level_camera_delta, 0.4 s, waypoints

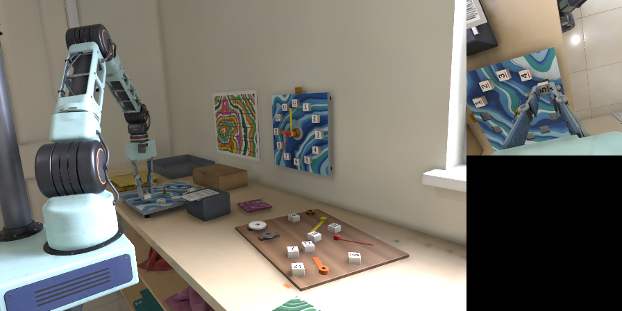R -344 325 1160, 1 100 0, -82 0 -58, 24. Base. Camera 404, -1 18 98, 100 7 0

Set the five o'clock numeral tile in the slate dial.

R500505500500500500476 B500500500
